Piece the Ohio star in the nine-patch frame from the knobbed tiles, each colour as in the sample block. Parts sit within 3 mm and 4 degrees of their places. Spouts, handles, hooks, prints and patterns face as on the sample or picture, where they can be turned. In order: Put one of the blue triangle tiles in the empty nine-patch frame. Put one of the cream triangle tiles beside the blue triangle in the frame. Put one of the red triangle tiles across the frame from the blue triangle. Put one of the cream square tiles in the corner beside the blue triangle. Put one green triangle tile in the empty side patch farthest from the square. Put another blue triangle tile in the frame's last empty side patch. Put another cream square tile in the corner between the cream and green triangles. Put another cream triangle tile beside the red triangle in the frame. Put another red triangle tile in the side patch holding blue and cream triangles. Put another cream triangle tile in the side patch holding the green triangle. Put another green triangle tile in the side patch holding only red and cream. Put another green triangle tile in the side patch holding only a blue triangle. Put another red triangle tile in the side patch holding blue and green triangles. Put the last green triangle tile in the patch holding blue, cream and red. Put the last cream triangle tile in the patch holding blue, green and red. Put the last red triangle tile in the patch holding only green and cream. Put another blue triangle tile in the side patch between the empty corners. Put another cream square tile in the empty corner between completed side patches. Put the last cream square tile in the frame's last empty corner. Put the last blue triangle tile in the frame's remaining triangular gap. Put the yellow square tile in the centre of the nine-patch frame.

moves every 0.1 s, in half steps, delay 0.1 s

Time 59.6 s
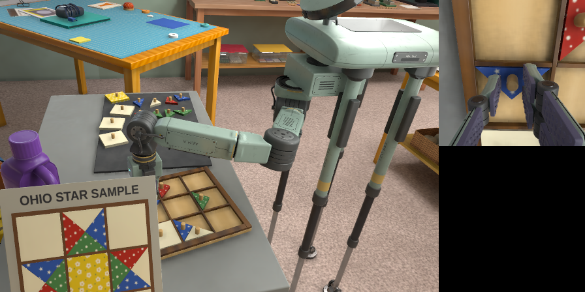C532 R457676448500600500589500546024e547625448

R493456517
R481452539
R466462567
R454476587
R450486597
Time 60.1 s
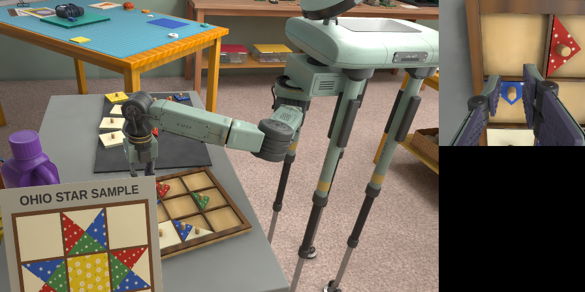C532 R450666462500600500589500546024e539619452

R450492597
R450496599
R450498599
R450500597
R450502597
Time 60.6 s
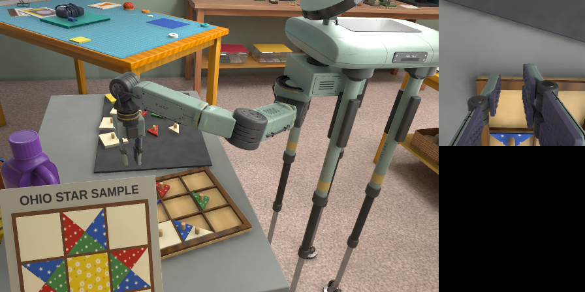C532 R437664488501600499589500546024e522617462

R450502597
R448502598502500502500
R450504597
R452506595
R450508597
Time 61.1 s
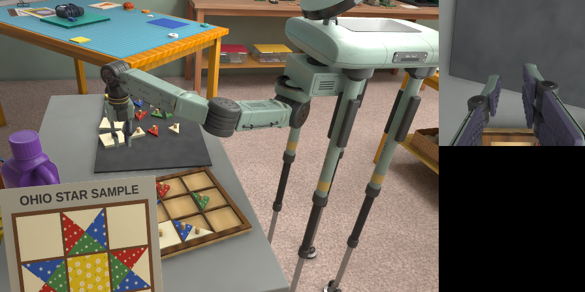C532 R424665514500600500589500546024e505617477

R450512597
R450514599
R456514586
R462512574
R469510557
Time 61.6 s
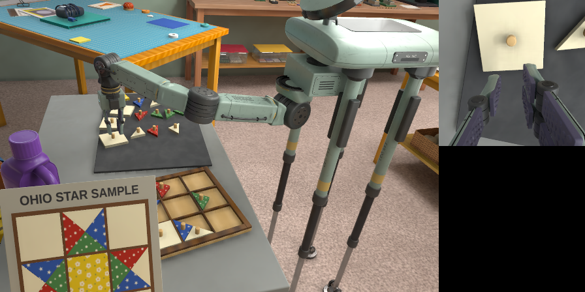C532 R411669538500600500589500546024e491619498

R479506537
R489504518
R497502508
hold
hold
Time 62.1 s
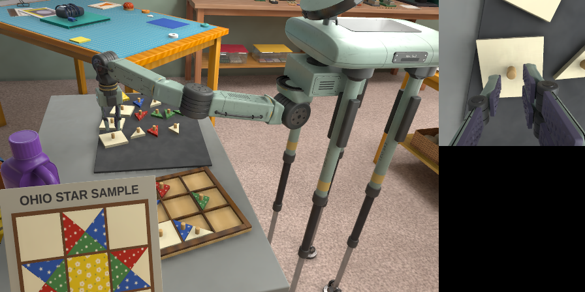C532 R408670544500600500589500546024e489620503

hold
R498514500
R496528497
R498536498
R500534500500500500476
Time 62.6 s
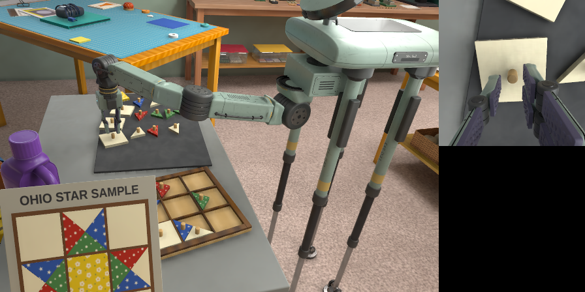C532 R408675543500600500589500546024e488622502

R500524500
R500516500
hold
hold
R500502500
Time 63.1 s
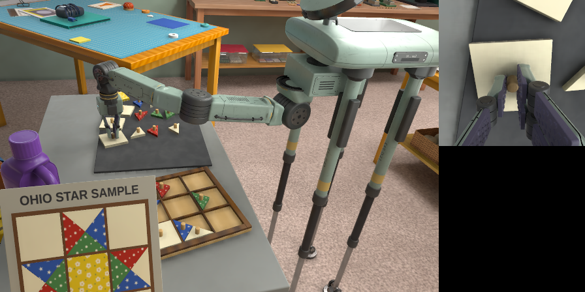C532 R408678543500600500589500546011e488624502

hold
hold
R500492500
R502480498
R510462490
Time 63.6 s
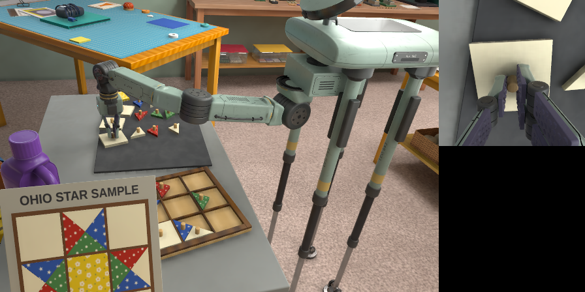C532 R408677543500600500589500546010e488623502

R522450478
R547454456
R569468435
R579480425500502498500e560496403
R581486421e565500408
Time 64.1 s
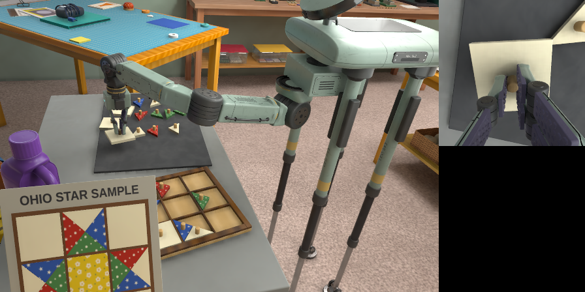C532 R422667530499600500589501545010e499618484

R584494420
R581496421500502498500
R581498421
R583500422
R583500423500502498500
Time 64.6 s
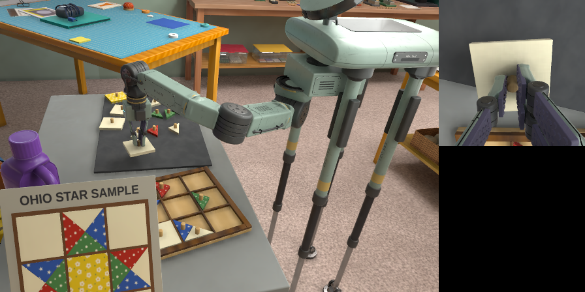C532 R444666509499600500590501544010e520618463

R581500421
R581500421500502498500
R584500420
R581500421500502498500
R581500421
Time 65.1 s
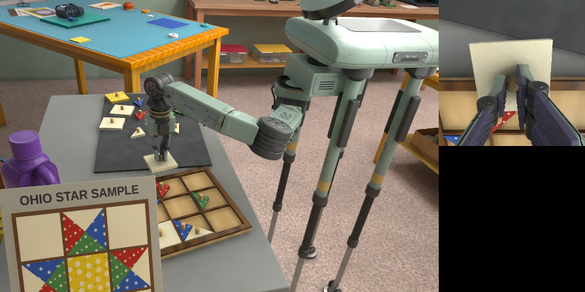C532 R465666488499600500590501543010e546620450

R581502421500502498500e606494478
R583500422e610480487
R581500421e601490494
R581502423500502498500e596508497
R581504423
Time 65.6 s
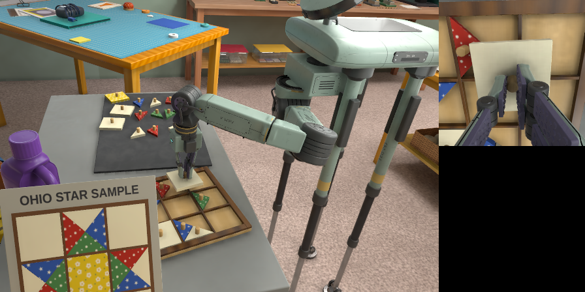C532 R488666467499600500591500541010e575619446

R581504423
R579504423498502500500
R579504425e586484522
R571504434e577478524
R556502447500502498500e554492518
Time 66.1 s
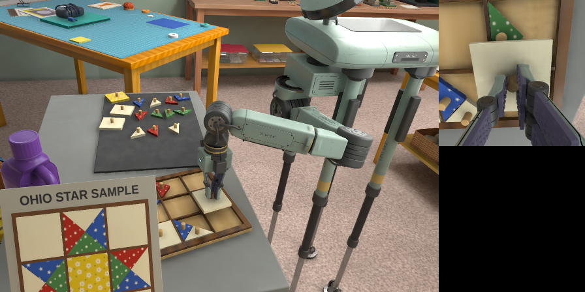C532 R508667448499600500592501540010e598619450

R540504460
R523502476
R510500490498500500500
R503500496
R500500500
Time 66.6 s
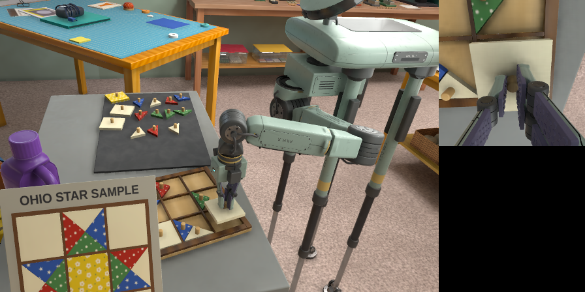C532 R514668442500600500592500539010e603620452

hold
R500502500
R498512500
R498524500
R500528500
R500526500
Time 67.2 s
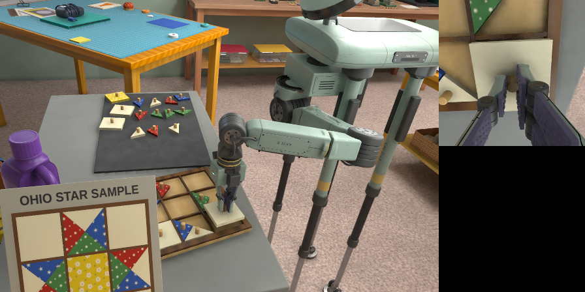C532 R514672441500600500592500539010e603622451

R500522500
R500520500
R500514500
R500510500
hold
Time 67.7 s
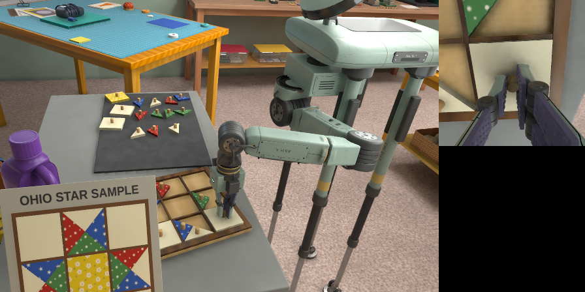C532 R514677441500600500592500539010e604624451

hold
hold
R500500500500500500514
hold
R500498500
hold
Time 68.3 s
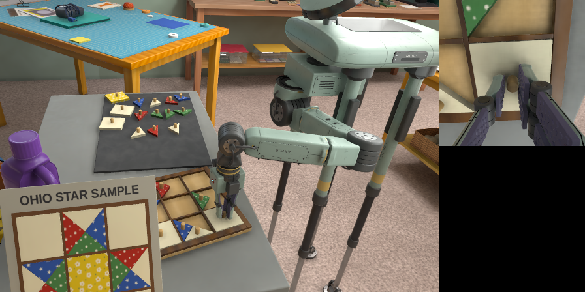C532 R514677441500600500592500539022e604625451

hold
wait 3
R500494500
R500486500
R497474506
R489458514
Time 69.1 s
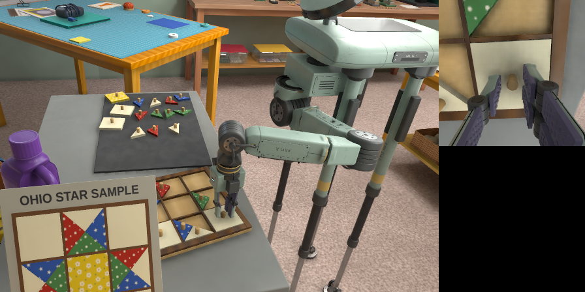C532 R514675442500600500592500539024e603623451

R473454536
R454462563
R441476581
R435486588
R435492588
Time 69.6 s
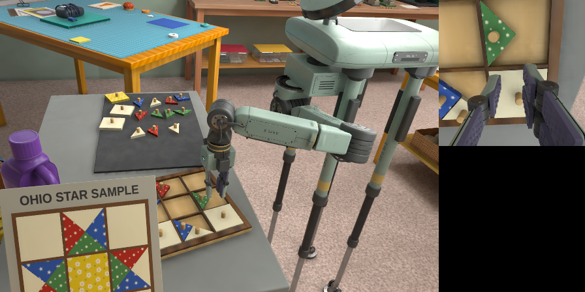C532 R504665456500600500592500539024e591616449

R435496592
R435498588
R435500588
R435500590
R435500590
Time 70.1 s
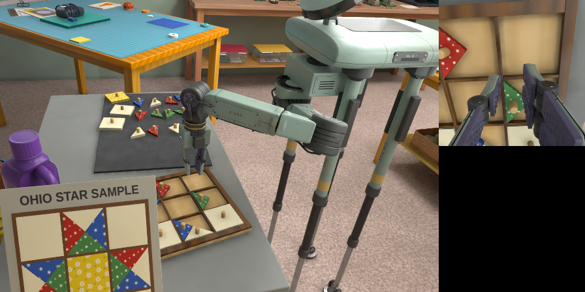C532 R486665480500600500592500539024e567610448

R436500586
R435500588
R435500588
R435502588
R435502590
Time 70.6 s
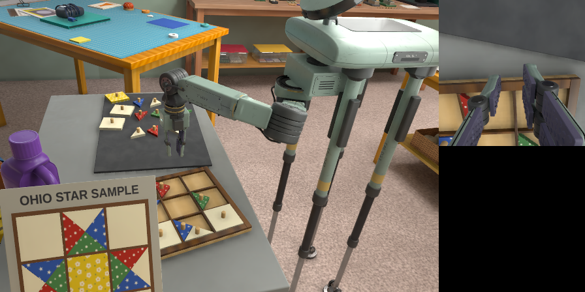C532 R469665504501600500592500539024e541607455

R435502588
R435502588
R435504590
R435506588
R438508586
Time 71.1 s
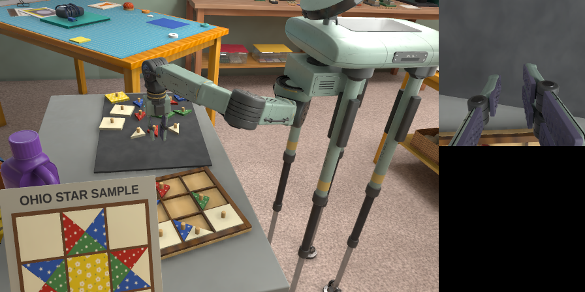C532 R451665528501600500592499539024e516606470

R438510586
R435514588
R439514580
R449512568
R463510550
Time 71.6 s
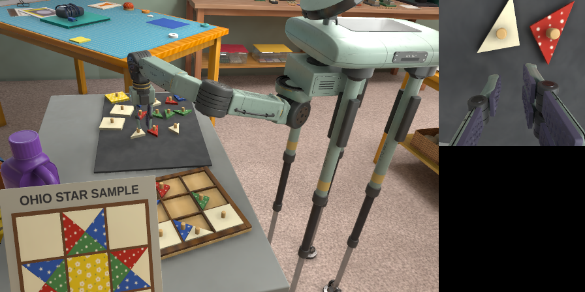C532 R435668551501600500592499539024e498609490

R474506534
R485504516
R493502505
hold
hold
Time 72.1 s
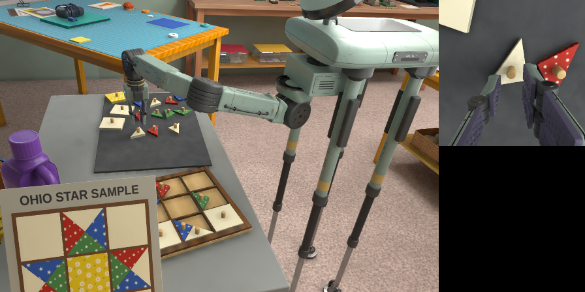C532 R430670557500600500592500539024e495610495

hold
hold
R500514500
R498528500
R498536500
R500534502500500500476
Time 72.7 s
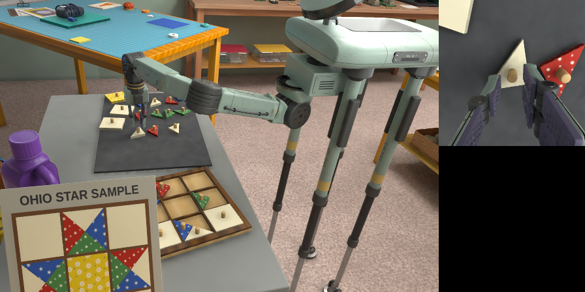C532 R429674557500600500592500539024e494613494

R500526500
R500516500
R500506500
hold
hold
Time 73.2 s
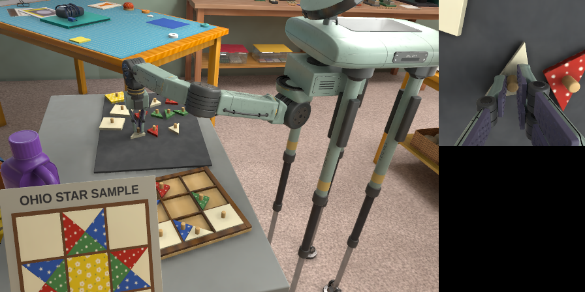C532 R430678557500600500592500539011e494614494

R500492500
R500480498
R506462489500502500500
R513450474500506500500
R528452444500514500500
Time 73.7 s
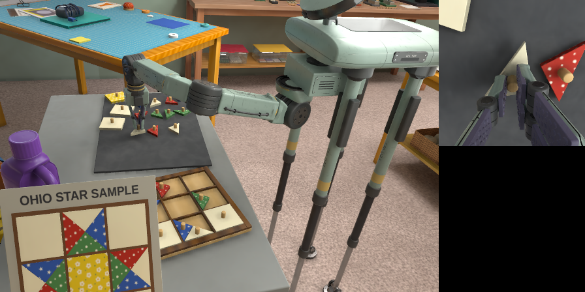C532 R431671555500600500593500537010e496611492

R541466418500520500500
R548482403500526498500
R551490399500530498500
R553496400500532498500
R553498400500534498500
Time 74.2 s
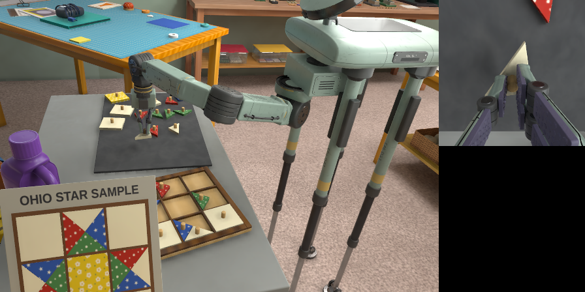C532 R443666530499600500599501514010e513609472

R551502399500534498500
R551502399498534500500
R551502397498534500500
R551502399500532498500
R551506399500532498500
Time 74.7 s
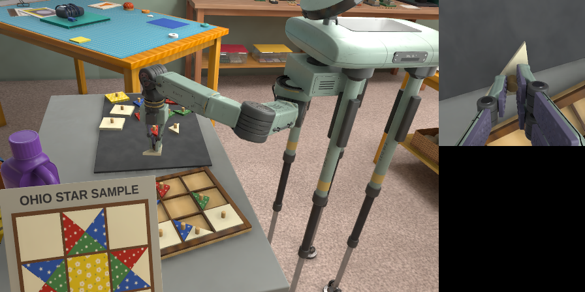C532 R457666503499600501598501483010e534613456

R548506405498532500500
R544508416498532500500
R535506431500532498500
R525504452500526498500
R516502470498518500500
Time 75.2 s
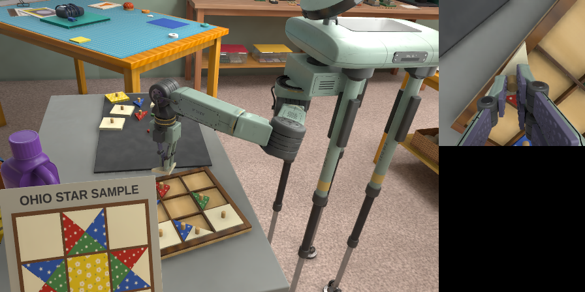C532 R468668483500600501590501456010e551618449

R506502487498510500500
hold
hold
hold
R500512500
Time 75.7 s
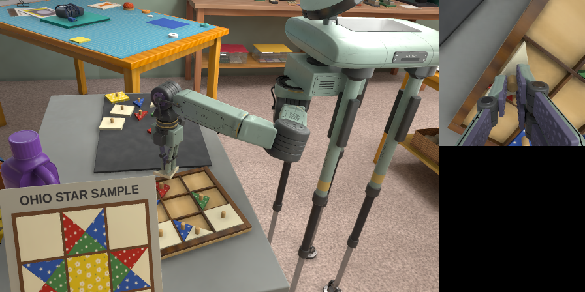C532 R469668481500600500588500452010e552618448

R500526498500498500500
R500530498
R500526500
R500522500
R500520500
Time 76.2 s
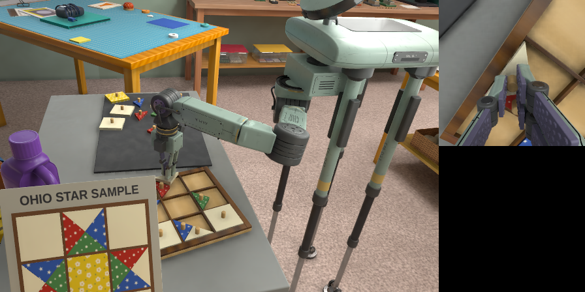C532 R469675481500600500588500452010e552621448

R500514500
R500510500
R500506500
hold
hold
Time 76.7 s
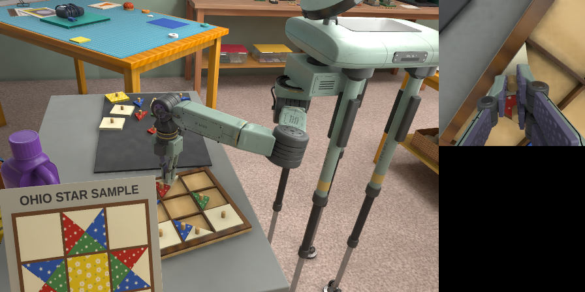C532 R469677481500600500588500452010e552622448

R500500500500500500514
hold
hold
hold
hold
hold
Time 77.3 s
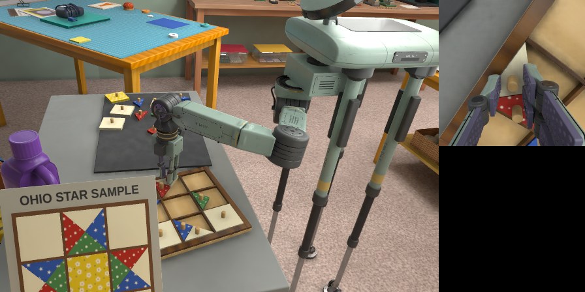C532 R469677481500600500588500452024e552622448

hold
R500498500
R500494500
R500486500
R497472506
R495454517
R488450543
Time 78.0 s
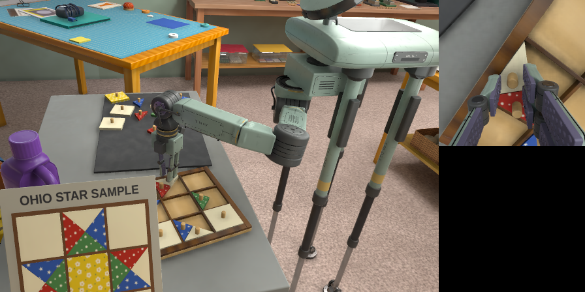C532 R468672482500600500588500452024e551619448

R478460575
R470476600
R468488610
R468494610
R468498610
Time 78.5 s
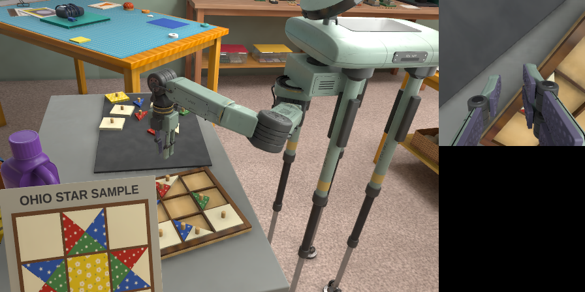C532 R462665504500600500588500452024e534613456

R470500608
R470502610
R468502610
R468506608
R468510610
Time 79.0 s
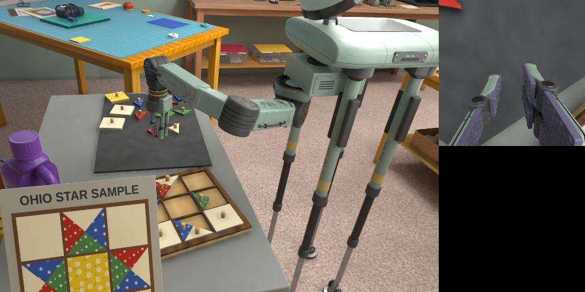C532 R453665534500600500588500452024e513611471

R469514606
R472516601
R477516583
R482514564
R486510542
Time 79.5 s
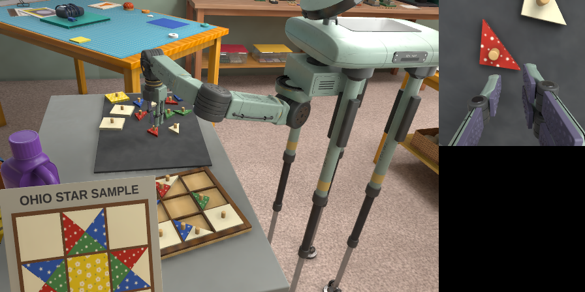C532 R446669559500600500588499452024e498612488

R492504521
R497502508
hold
hold
hold
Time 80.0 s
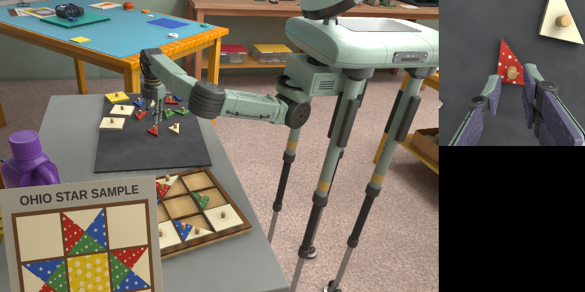C532 R445670564500600500588500452024e497612490

hold
R500514500
R500528502
R500534502
R500532500500500500476
R500524498
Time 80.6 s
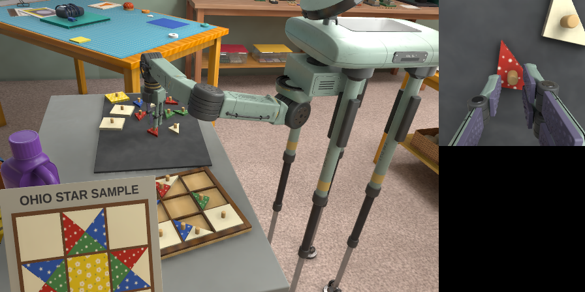C532 R444675564500600500588500452024e496615490

R500516500
hold
hold
R500494500
R500482498
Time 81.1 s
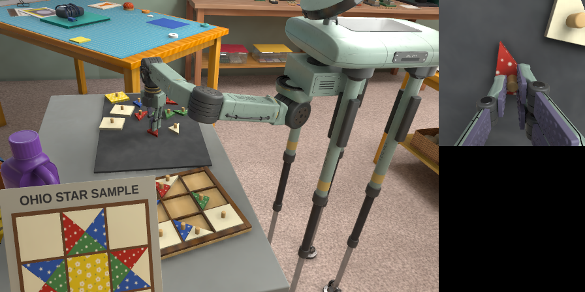C532 R445678564500600500588500452011e496616490

R504462489
R513452474500498500500
R524456443
R535468417500496500500
R540480402500494500500
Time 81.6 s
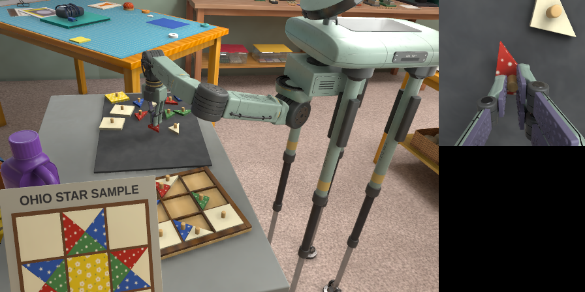C532 R448668555499600500588500453010e504611480

R542490402500492498500
R542494404500492498500
R542496402498494498500
R542498400498494498500
R542500400500492498500
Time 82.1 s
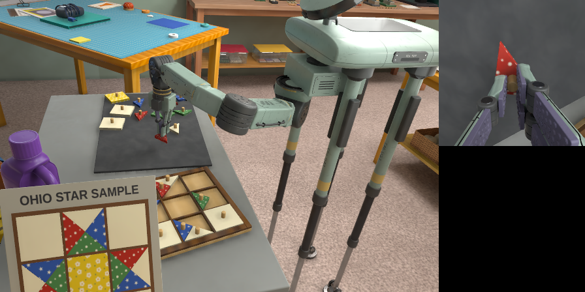C532 R460666529499600500591501459010e525611462

R540500402500492500500
R542500400498494500500
R542500404498494498500
R542500402500492498500
R542500400500492500500
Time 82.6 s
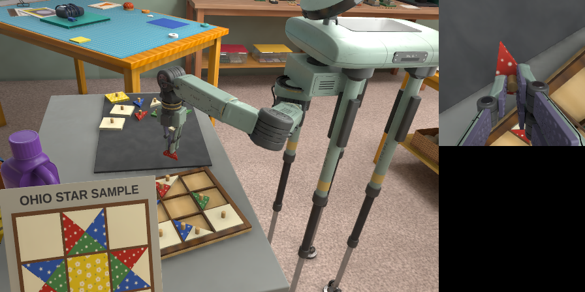C532 R471666502500600500594500465010e548614451

R542500400498494500500e585504481
R540500402498494500500
R542502400498492498500
R542502400500492498500
R542502402500492500500
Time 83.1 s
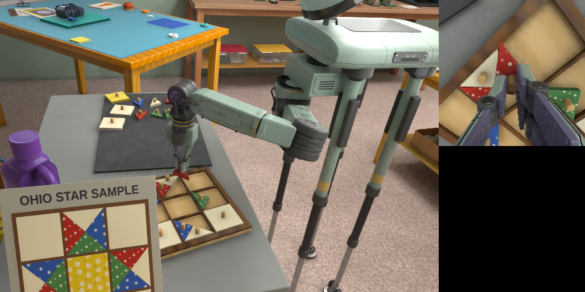C532 R482666475500600500596500472010e569617447

R540502402498494500500
R540504404498494500500
R542506400498492500500
R542504404498492500500
R535504417500492500500
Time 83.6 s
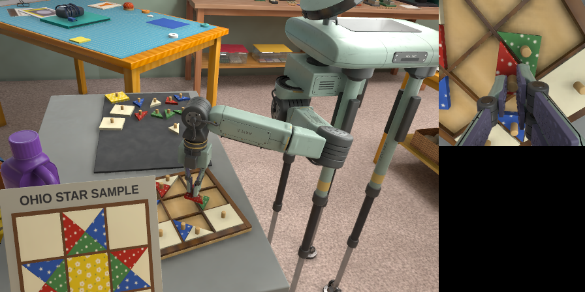C532 R494667448500600500598500478010e584621447

R529504432500494500500
R521504451498494500500
R514502470
R506500487
R501500494
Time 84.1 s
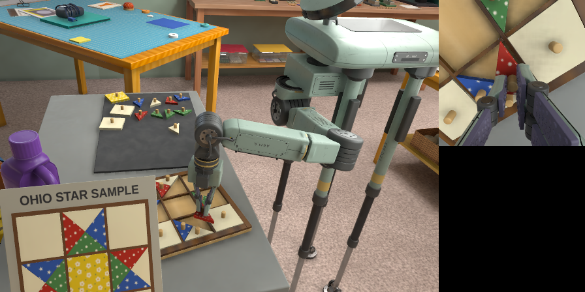C532 R500668435500600500599500483010e588622447

hold
hold
R500514502
R500528502
R500532500
